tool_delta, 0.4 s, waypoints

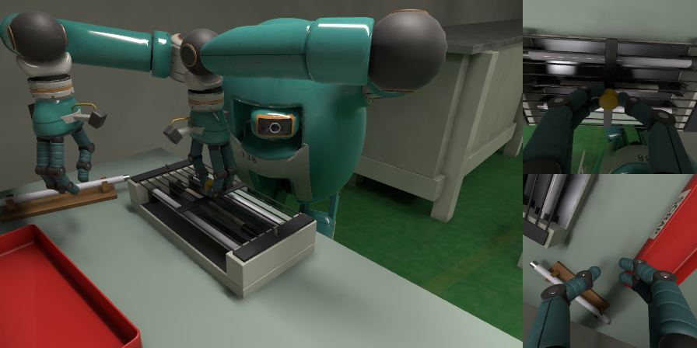R -324 285 558, 0 100 0, -17 0 -99, 25, tips 0 -22 145, 12 21 147, -12 21 147. L -92 310 592, 0 100 0, -69 0 73, 18, tips 0 18 145, 12 -15 146, -12 -18 147. Base. Camera 406, 0 44 90, 100 -1 0

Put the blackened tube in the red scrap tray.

R503499500500500516501t500500500i500500500m500500500 L500489456500501501485t500478490i500516493m500520492 B500500500
